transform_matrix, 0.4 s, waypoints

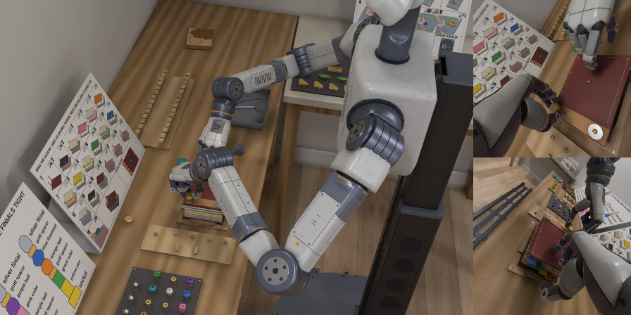R 449 -24 70, 1 18 -98, 9 98 18, 41, tips 15 8 117, 15 86 118, 6 43 74, -10 40 66, -21 39 60. L 495 124 89, 0 1 -100, -79 61 1, 12, tips 18 -33 124, 23 -60 125, 5 -60 124, -10 -41 58, -22 -40 53. Base. Camera 230 1342 1325, 9 -75 -66, -98 -17 6
right matrix: -0.996 0.088 0.014 0.449 0.089 0.980 0.175 -0.024 0.001 0.176 -0.984 0.070; gripper: 0.041; thumb: 0.015 0.008 0.117; index: 0.015 0.086 0.118; middle: 0.006 0.043 0.074; ring: -0.010 0.040 0.066; little: -0.021 0.039 0.060
left matrix: -0.610 -0.792 0.000 0.495 -0.792 0.610 0.015 0.124 -0.012 0.009 -1.000 0.089; gripper: 0.012; thumb: 0.018 -0.033 0.124; index: 0.023 -0.060 0.125; middle: 0.005 -0.060 0.124; ring: -0.010 -0.041 0.058; little: -0.022 -0.040 0.053
base: 0.000 0.000 0.000

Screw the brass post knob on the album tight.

right matrix: -0.996 0.088 0.014 0.449 0.089 0.980 0.175 -0.024 0.002 0.176 -0.984 0.070; thumb: 0.015 0.009 0.118
left matrix: -1.000 -0.018 0.002 0.495 -0.018 1.000 -0.001 0.125 -0.002 -0.001 -1.000 0.090; gripper: 0.000; thumb: 0.013 -0.046 0.120; index: 0.022 -0.051 0.122; middle: 0.006 -0.056 0.123; ring: -0.010 -0.042 0.056; little: -0.021 -0.041 0.051
